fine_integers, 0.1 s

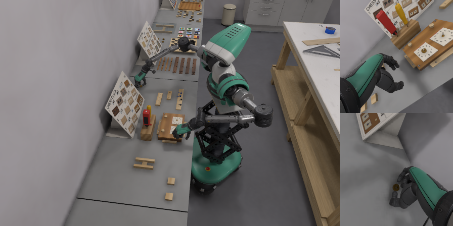R 590 -378 867, 0 -2 -100, 89 46 -1, 19, tips 16 23 106, 17 70 107, 6 43 74, -10 41 66, -21 39 59. L 395 352 994, 0 0 -100, -91 42 0, 44, tips 15 -17 124, 24 -77 125, 7 -77 125, -10 -40 66, -21 -39 59. Base. Camera 661 1355 2155, -14 -72 -68, -98 18 1
58957,-37762,86653,16309,26720,-249,1899,1648,2285,10633,1723,7019,10734,638,4349,7421,-989,4054,6577,-2138,3866,5944,39519,35214,99370,-16862,26496,-70,4449,1487,-1715,12416,2375,-7653,12521,656,-7675,12508,-998,-4026,6579,-2148,-3866,5947,0,0,0

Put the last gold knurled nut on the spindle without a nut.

58986,-37757,86545,16313,26716,-247,1700,1696,2582,10633,1722,6772,10731,639,4350,7432,-998,4058,6491,-2114,3868,5957,39532,35219,99349,-16862,26497,-73,4428,1500,-1782,12435,2374,-7569,12513,657,-7679,12505,-996,-4039,6536,-2126,-3864,5950,2,-1,0
